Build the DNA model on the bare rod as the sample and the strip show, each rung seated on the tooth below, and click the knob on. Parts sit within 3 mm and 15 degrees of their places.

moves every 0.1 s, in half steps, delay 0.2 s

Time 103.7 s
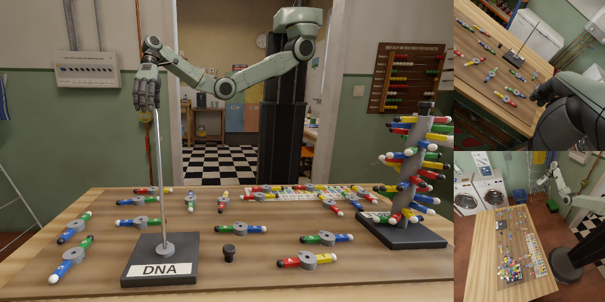C516 R429517473500600500505500400115t519487648i527625649m505626650r484626645e496500521

hold
R509500495500504500500
R522500486500508500500
R538506468498516501500
R551512449496526501500
R563520432493532501500
R568528414488536502500
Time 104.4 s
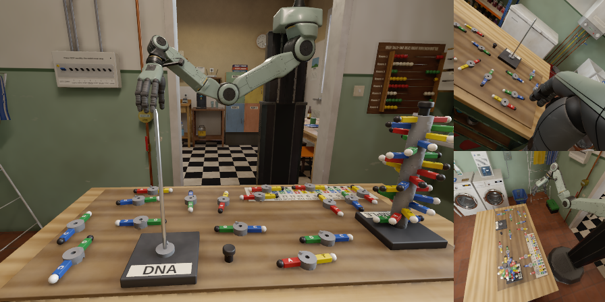C516 R435518468499600499495499400115t519487648i527625649m505626650r484626645e500506519

R580526415486532502500
R594514426486524502500
R608502438485516504500
R615494450488510505500
R620490456488508505500
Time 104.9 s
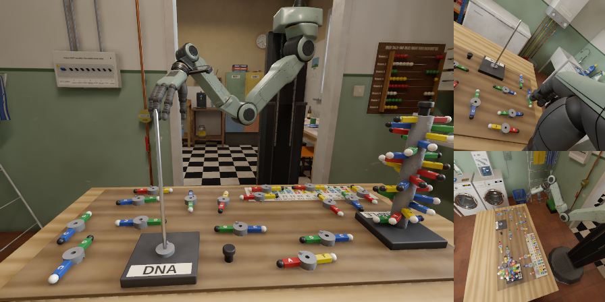C516 R458523446496599488467487407115t519487648i527625649m505626650r484626645e520527511

R620488459487508503500
R620488459488506502500
R618488461490504503500
R618488461490504503500
R620488459490504503500
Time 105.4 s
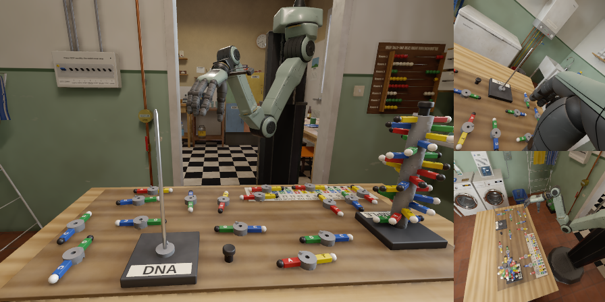C516 R491520434489597477460474412115t519487648i527625649m505626650r484626645e542541508

R610490460493502504500
R596494461494502502500
R571496466
R548498476
R525500487
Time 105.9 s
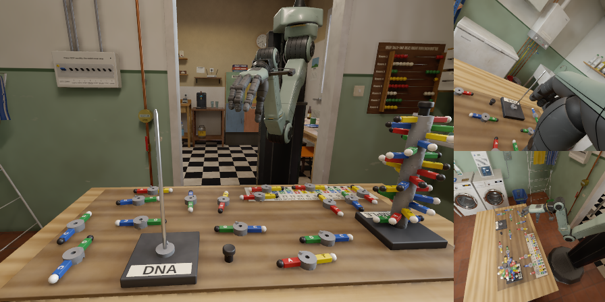C516 R521518423485594470458466416115t519487648i527625649m505626650r484626645e561547505

hold
hold
hold
R500500500498500501500
hold
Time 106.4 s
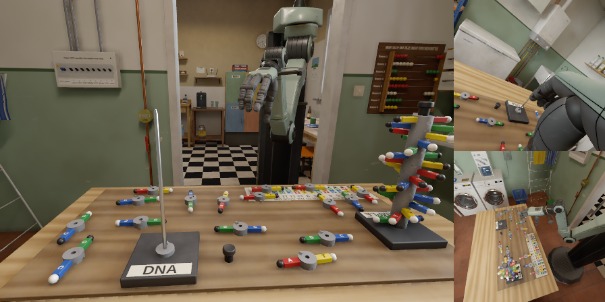C516 R525517420485594470458466416115t519487648i527625649m505626650r484626645e564547503

B500500497
B500500492
B500500486
B499500481
B499500476
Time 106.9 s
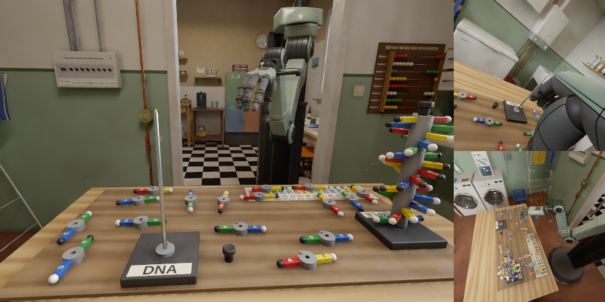C516 R523517421484594470457466417115t519487648i527625649m505626650r484626645e564548504

R498500501 B499500472
B499500467
B499500462
B499500458
R498500501 B499500454
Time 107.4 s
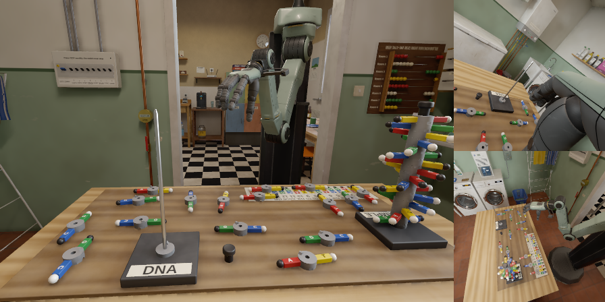C516 R508517429481594471448466422115t519487648i527625649m505626650r484626645e558548507

B498500451
B498500447
B498500443
B498500441
B498500439
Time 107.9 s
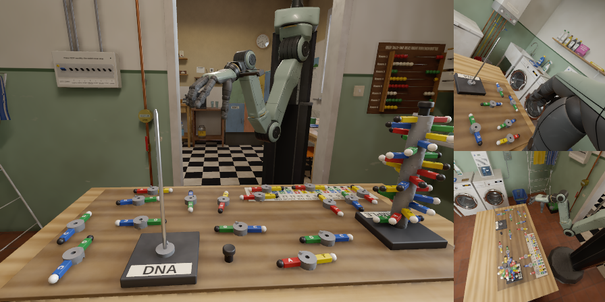C516 R484518447476594476434466433115t519487648i527625649m505626650r484626645e549548514

B499500436
B498500434
B498500433
B498500432
B498500432
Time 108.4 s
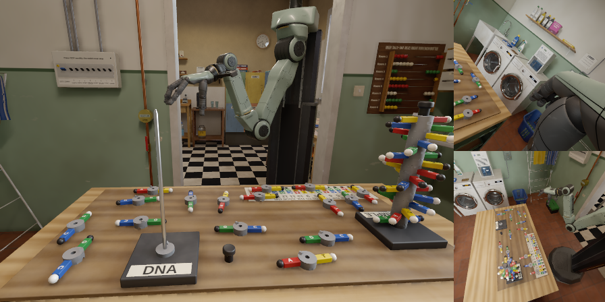C516 R459518476471594482420466451115t519487648i527625649m505626650r484626645e538548525

B498500432
B498500431
B498500432
B498500434
B498500435
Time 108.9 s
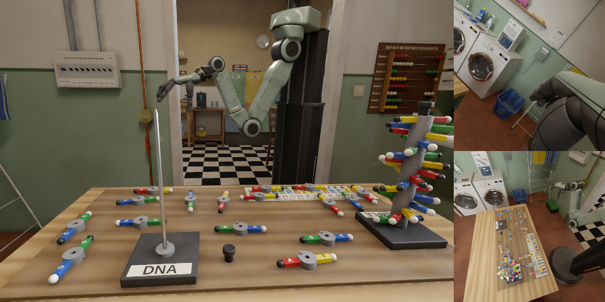C516 R441518513467594491410466474115t519487648i527625649m505626650r484626645e530548539

B498500436
B498500438
B498500441
B498500444
B498500447
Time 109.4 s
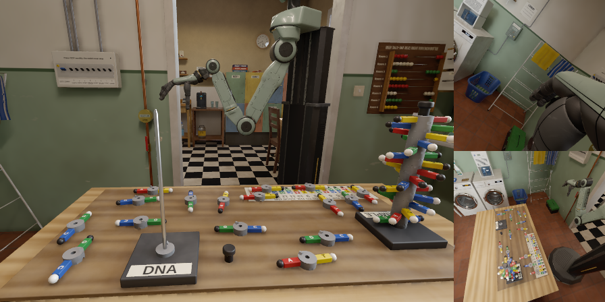C516 R434518551466594499406466497115t519487648i527625649m505626650r484626645e526548555

B498500451
B499500455
B499500459
B499500463
B499500467
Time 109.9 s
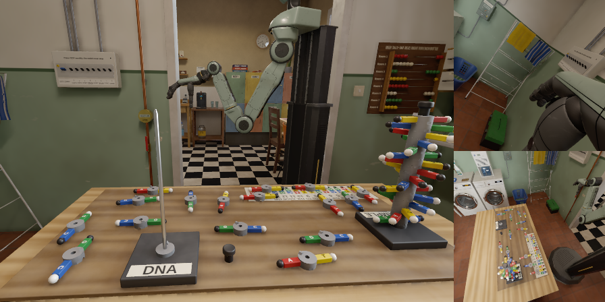C516 R435517582466594506407466515115t519487648i527625649m505626650r484626645e526548568

B499500472
B499500477
R500500497 B499500482
R499500496 B500500487
B500500493
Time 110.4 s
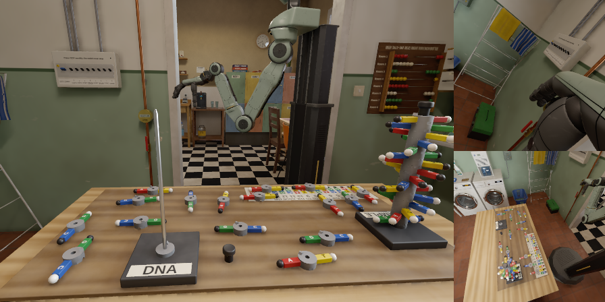C516 R438518599467594510410466526115t519487648i527625649m505626650r484626645e528548575

hold
B504500503
B512500510
B521500517
B528501523
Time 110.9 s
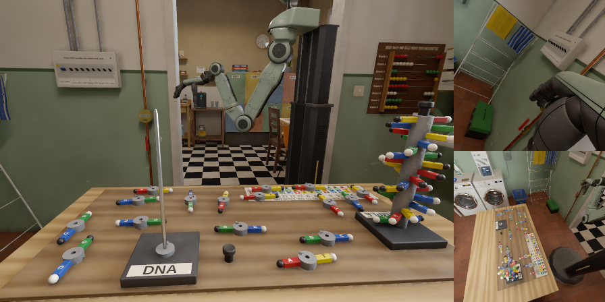C516 R438517600467594510410465527115t519487648i527625649m505626650r484626645e527548576

B535501529
R497500497 B542501532
B547502536
B552502541
R497502497 B555502542
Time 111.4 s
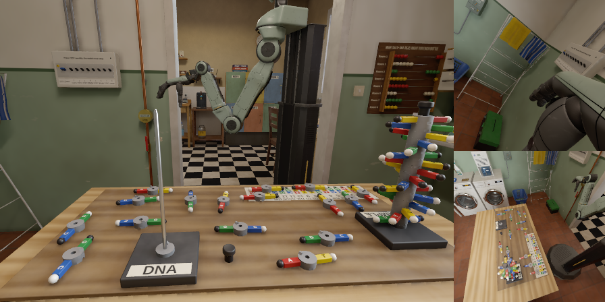C516 R417517579466594507408465518115t519487648i527625649m505626650r484626645e510548566

B558502545
B560503547
B562503548
B561503546
B559503544
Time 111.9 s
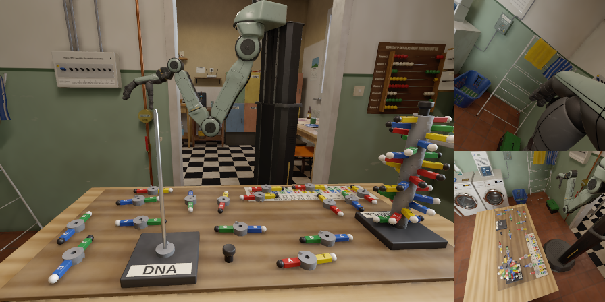C516 R386517539466594500406466501115t519487648i527625649m505626650r484626645e481548544

B556502542
B553502540
B548502538
B543502534
B537501528
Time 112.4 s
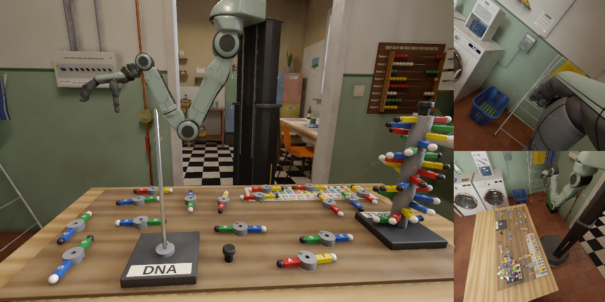C516 R363518496466594495407466485115t519487648i527625649m505626650r484626645e456548516

B531501522
B523501517
R502498506 B515501511
B507501505
hold
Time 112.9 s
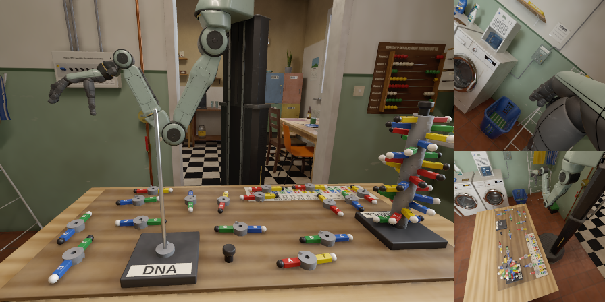C516 R354518471467594492409466476115t519487648i527625649m505626650r484626645e443548497

hold
hold
hold
B500500500
hold
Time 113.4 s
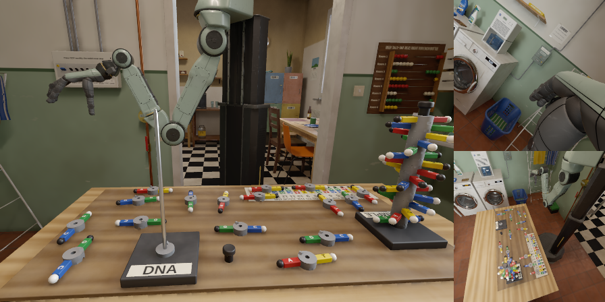C516 R354517470467594491409466476115t519487648i527625649m505626650r484626645e442548496

Ri501500500m501500500r500485501
Ri502500500m502500500r500454492
Ri503500500m502500500r502428461
Rm502500500r503440441
Rr503470448
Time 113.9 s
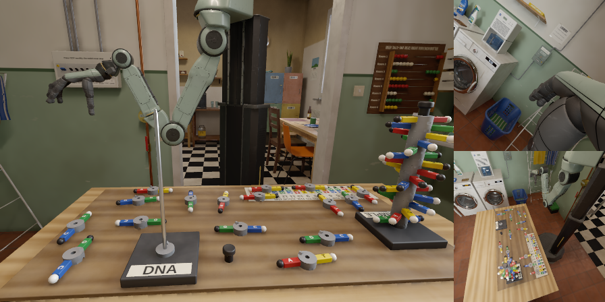C516 R353517470467594491409466476115t519487648i529625649m507626650r484594643e442548496

hold
Rr500499492
Rt500501500i500497501m500499500r500501495
R508506494500498500500t500504501i500493501m500496500r500501496
R520514483500496500500t500507501i500490501m500492500
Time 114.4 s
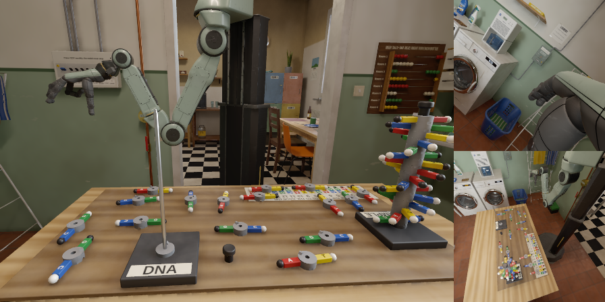C516 R353517470467594491409466476115t520487647i530625649m508626650r487547584e442548496

R537526466502490499500t500509501i500490500m500490500
R554540449500482497500t500511500i500490499m500489500
R567550436500472494500t500511500i500490500m500489500
R574554430504460492500t500511500i501490500m500489500
R579556429505452491500t500510500i501490500m500489500
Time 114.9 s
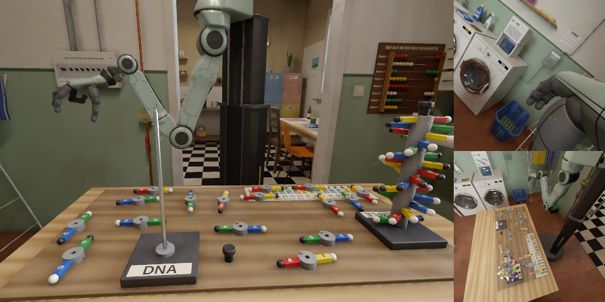C516 R363525461469594489412467466092t520499649i530609650m508613650r487549580e450551495

R577556427505448491500t500511500i500489500m500489500
R576556426505446491500t500511500i500489500m500489500
R577556427505444491500t500510500i500489500m500489500
R577554427506444492500t500510500i500489500m500489500
R574554427508446494500t500509500i500489500m500489500
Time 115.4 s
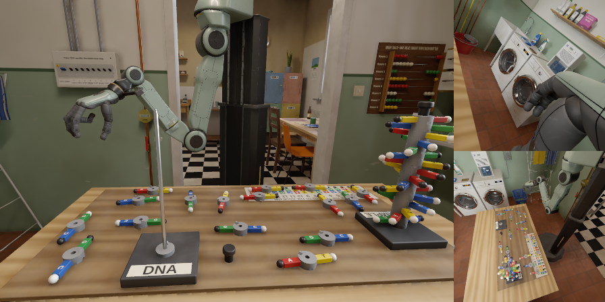C516 R383539443482597484432476431063t520514649i531595650m508597650r487549580e464555497

R576556426508444494500t500509500i500495500m500495500
R576556426508444494500t500509500i500496500m500495500
R576556426509444495500t500503500m500496500
R576556426509444498500t500503500
R568554432509448498500t500505499i500497499m500497499r500500499
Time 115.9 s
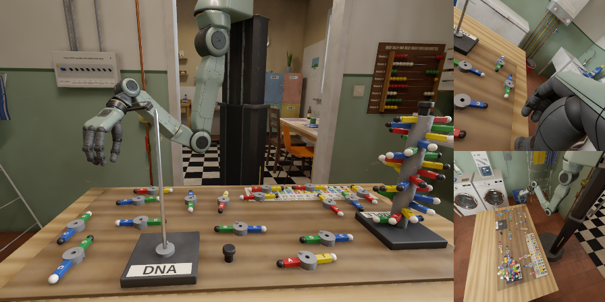C516 R405555422496599486475486404036t520528649i531582650m508585650r487549580e468556495

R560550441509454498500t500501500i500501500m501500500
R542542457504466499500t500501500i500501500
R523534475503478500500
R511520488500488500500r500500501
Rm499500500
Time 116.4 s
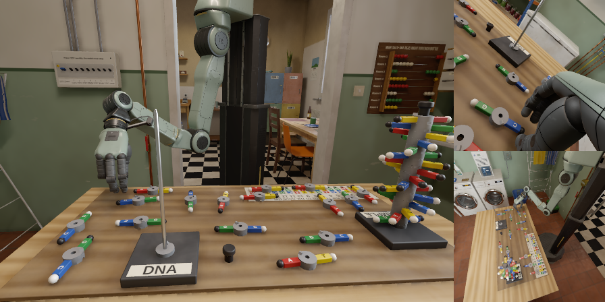C516 R424570405501600495521495402030t520532649i531581650m509581650r487549579e467555489

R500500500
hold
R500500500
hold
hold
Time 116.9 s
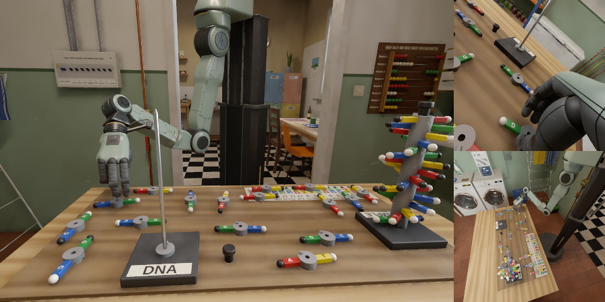C516 R425572405501600495524495403030t520532649i531581650m508581650r487549580e467555488

R489490496
R477482491500498500500
R455488480500496500500
R440502475
R452516480500498500500
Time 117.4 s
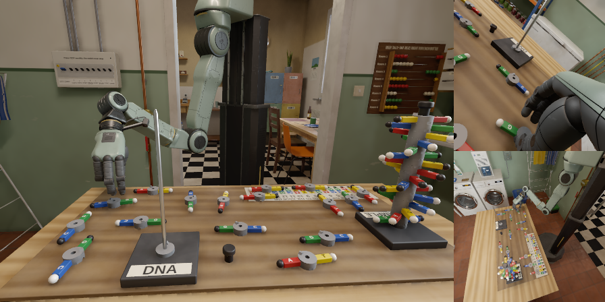C516 R422570404501600495525494403030t520532649i531581650m508581650r487549580e465554486

R475524489500498500500
R492518496
hold
hold
hold
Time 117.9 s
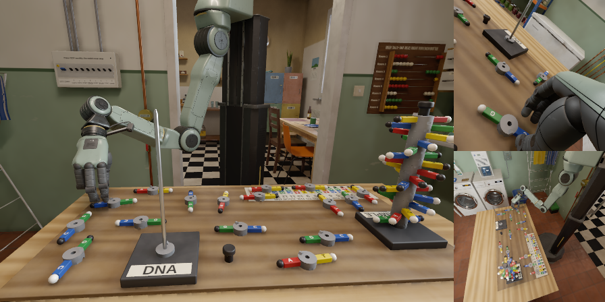C516 R412574399502600495527495404030t520532649i531581650m508581650r487549580e458551482

R493486498
R486476496500498500500
R486494496
R489518496500498500500
R493518498
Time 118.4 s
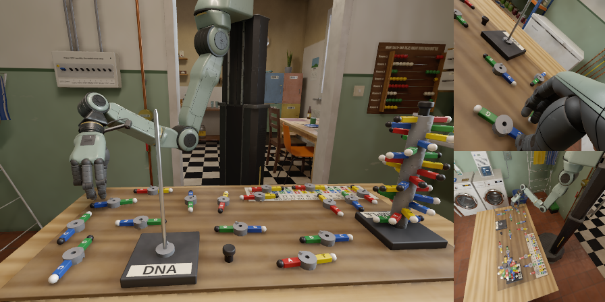C516 R410571399502600495528495404030t520532649i531581650m508581650r487549580e456550480

hold
hold
hold
R501516502t500502500i500498500m500498500
R501532502t500505500i500495500m500495500
R500530500i500491500m500492500
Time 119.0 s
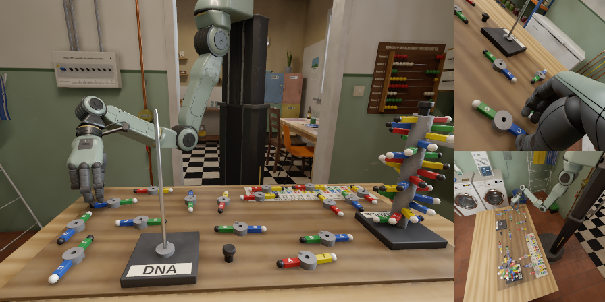C516 R409574398502600495528495404030t520532649i531581650m508581650r487549580e455550480

R500518500t500504500i500495500m500495500
R500508500t500504500i500494500m500495500
Rt500504500m500496500
Rt500504500
Rt500505499i499497499m500498499r500500499
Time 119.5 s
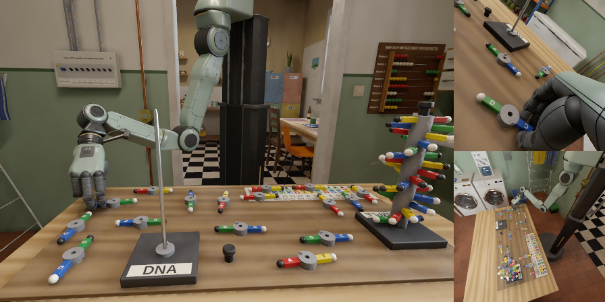C516 R409579399502600495528495404017t520537649i531573650m508574650r487549580e457551481

Rt501516495i498492497m500493497r500500497
Rt502524491i498488496m500489495r500500496
R502500499t502521493m500490496
R502492499r500500496e500492500
R500480500t502518494i498490496m499492496e500478500
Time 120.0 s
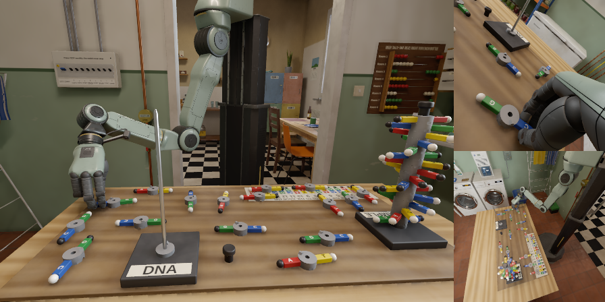C516 R409579399502600495528495404009t520542648i530570650m508570649r487549578e457551481

R500474500t502515495i499492497m499493497r500500497e500472500
R500482500t501512496i499494498m499495498r500501497e500482500
Rt501511497i499495498r500501497
Rt501510497m500496498r500501497
Rr500501497
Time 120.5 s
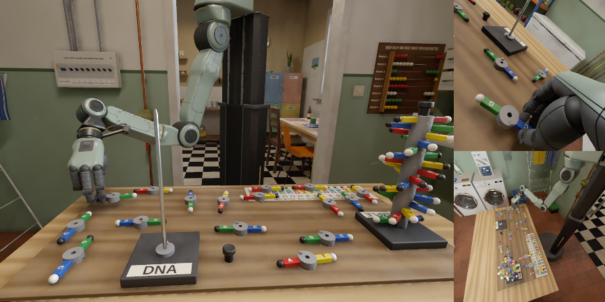C516 R409575398502600495528495404009t520541648i531569650m508569649r487549572e457546482

Rt501509497r500501497
Rt501511497m499495498r500501498
R500490500t501513496i499494498r500501499
R500476500t502515495i499493498m499493497
R505456493t502516495i499492498
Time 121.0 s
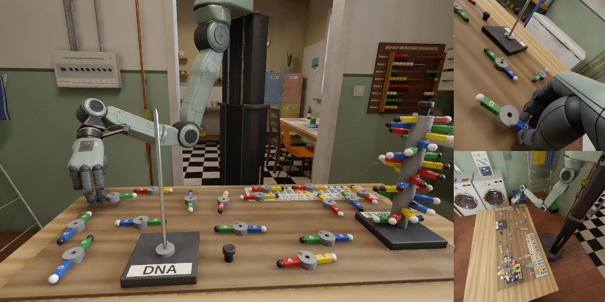C516 R409575398502600495528495404009t520541648i531569649m508570649r487551568e457547482

R515436480
R529424460500498500500
R545420439t502514496
R555420425500496500500t502513496i498493497m500494497
R557424418500496500500t501512497i499494498m500495498
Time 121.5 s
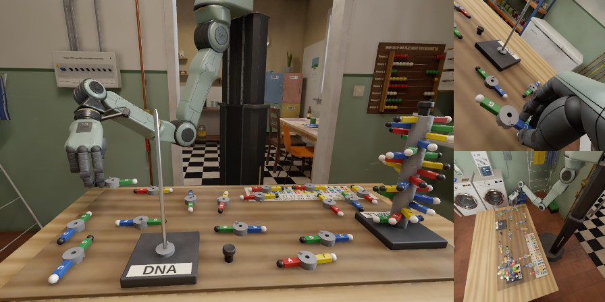C516 R413561394501600495529494404009t520541648i531569650m508569649r487551568e454544477

R554428415500494500500t501511497
R552428412500494500500
R549426415499492498500t501510497i499495498
R551420421499490498500t501509497m500496498
R554412434499490498500t501508498i499496499m500497499
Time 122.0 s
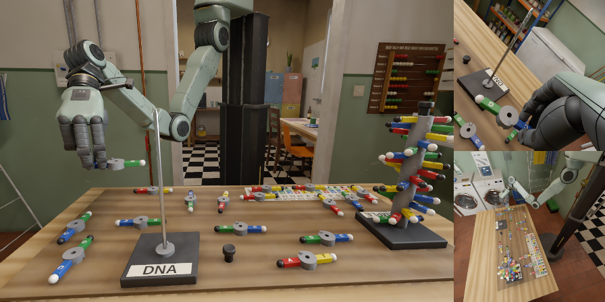C516 R429538368501600496534496406009t520541648i531569650m508569649r487551568e452535457

R557404447499490498500
R562404456500492500500t502511497i499494498m499495498
R570410456i499494498
R575422458497504500500t501509497i499495498m500496498
R570438462497510500500t501508498i499496499
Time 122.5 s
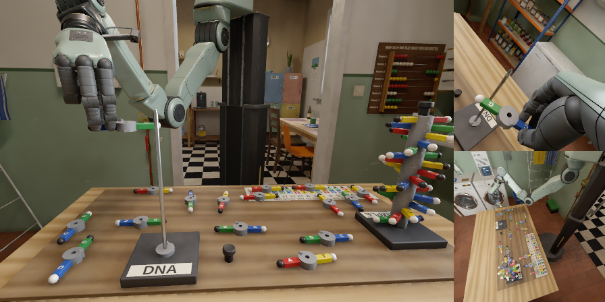C516 R446513352502600496542496409009t520541648i531569650m508570649r487551568e452519436

R555458469499514498500m500497499
R534482482499516498500t501509498m499496499
R516494491499514498500i499495498
R506500498t501508498m500497498
R500500500t501506499i499496499m500498499
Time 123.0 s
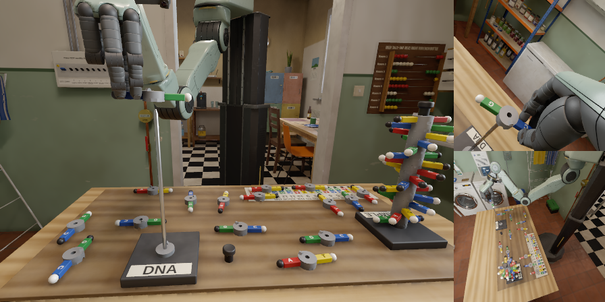C516 R461501344502600495531495405010t520541649i531570650m508570650r487551568e460511426

Rt501505498i500498499
Rr500500501
R500506500t501504499m500499500r500499502
R500514500501500502500t501506499i499497499m500498499
R500522500t501511497i499494498m500495498r500499502
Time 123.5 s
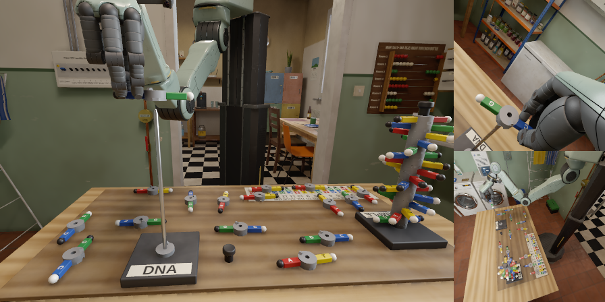C516 R461501344502600495530494405010t520540648i531570650m508570649r487551568e461512426

R500524500t502517495i498492498m500492497r500501500
R500526500t502515495m500493497r500501499
R500528500t501513496r500501498
R498542501500502500500t501511497i499494498m499495498
R500562503500504500500t501508498i500495499m499496499
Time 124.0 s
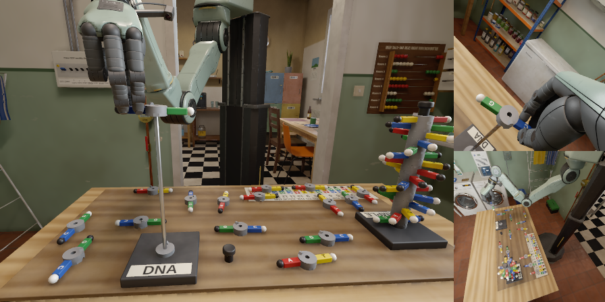C516 R461507343501600495530495405009t520541648i530569650m508569649r487551569e462515428

R500578503500506500500t501507499i500496499m499497499r500500499
R500590503498510501500t501505499i500497499m500498499
R501596504498512501500t501504499m500499499r500500501
R500598506500512500500t500503499i500498499r500499503
R500600506499512498500i500498499r500498504
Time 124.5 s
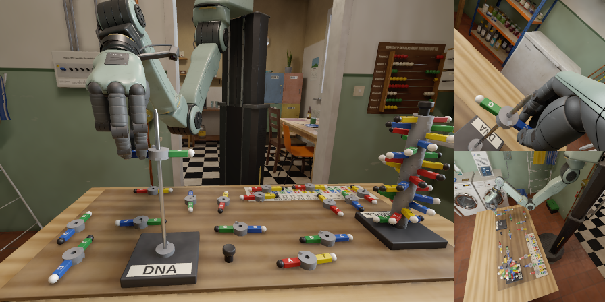C516 R461528344501600495524495403010t520540649i531569650m508569650r487551568e465525437

R500600506500512500500t500502499i500499499m500499500r500498504
R500598506500512500500r500499504
R500598503498512501500t500504499i499498499
R500592503498510501500t501507498i499496499m500497499r500500501
R500578503498508501500t501512497i499494499m500495498r500501498
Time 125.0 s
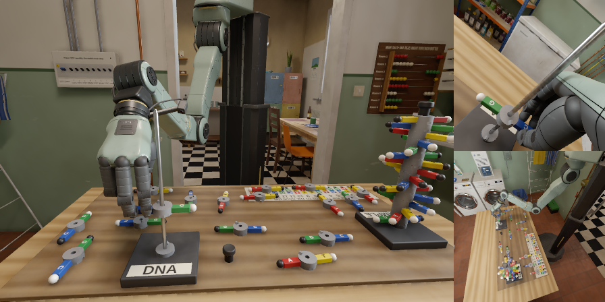C516 R461555345501600496512495401011t520539649i531570650m508570650r487549573e470536451

R500558503t501514496i499493498m500494497r500501497
R501538502500502500500r500501497
R500520500t501510497i499494498m499495498r500501497
R500506500t501508498i499495499m499496499r500501497
Rt501507498i499496499m500497499r500501497
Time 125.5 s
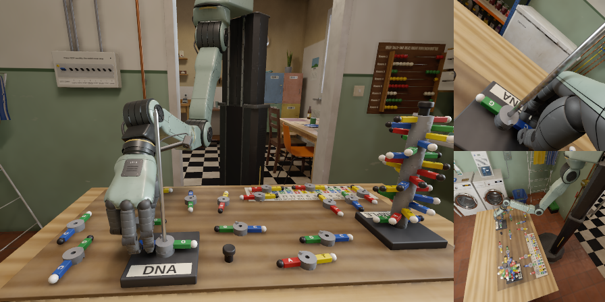C516 R460572346500600495507495400009t520541648i531569650m508569649r487550571e473541458

hold
R501504502500500500500t501505499i499497499m500498499
R501502502t500503499i500498499m500499499r500500501
Rt500501500i501500500m499500500r500500501
R500500500t500499500i500501500
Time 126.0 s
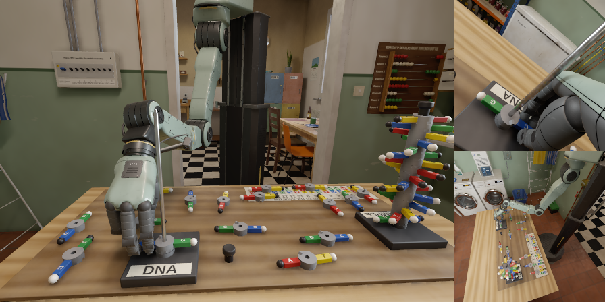C516 R460573346500600495507495400010t520540649i531569650m508570650r487552568e473541458

Rm500501500
R500498500t500499500i499501500
Rt500499500i500501500m500502500
R500488500t500495500i500505500m500505500
R500472500t500492500i500509500m500509500r500498505
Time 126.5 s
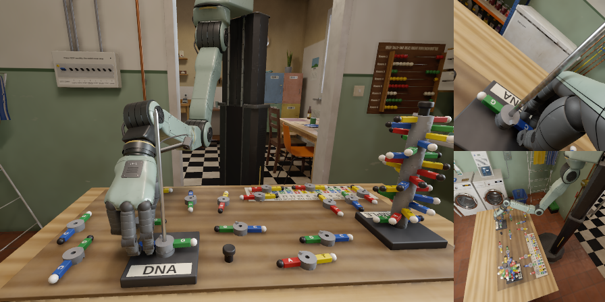C516 R460572346500600495507495400013t520539649i531571650m508571650r487552569e473541458

R491462518500504500500i500509500r500499506
R477462548503508500500t500497500m500505500r500499506
R483474579503506500500r500499506
R509492607503504500500r500498505
R544506615504502499500
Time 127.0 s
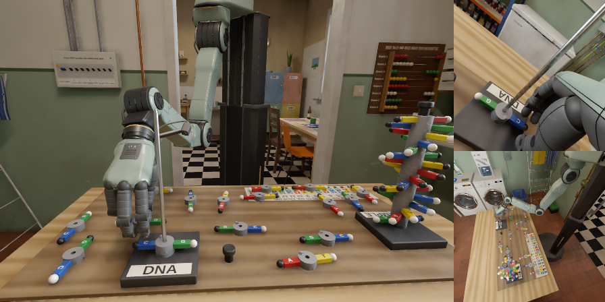C516 R458565351500600496504496400030t519531649i531581650m508580650r487550574e473542460

R575510604504498499500
R593508595506496500500r500500501
R602508587506496500500
R605508581504496499500
R608508579504496499500
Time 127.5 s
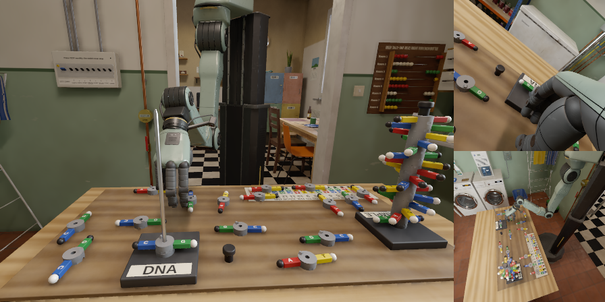C516 R472565379499600497503497400030t520532649i531581650m508581650r487548579e480551484

R606508576504496499500
R603508570504496499500
R598508564503496497500
R591508559503496497500
R587508557
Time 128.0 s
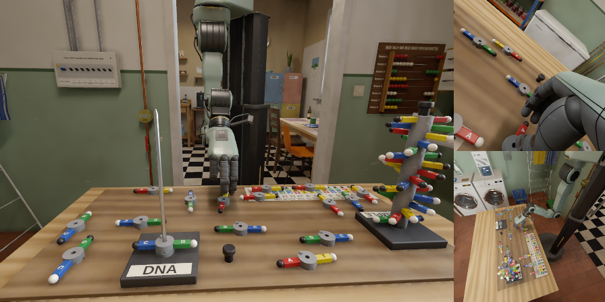C516 R503567402499600500507500400030t520532649i531581650m508581650r487548580e484553504

R587508557503498497500
R586508556504496499500
R586508556
R585512554
R581516552503498497500
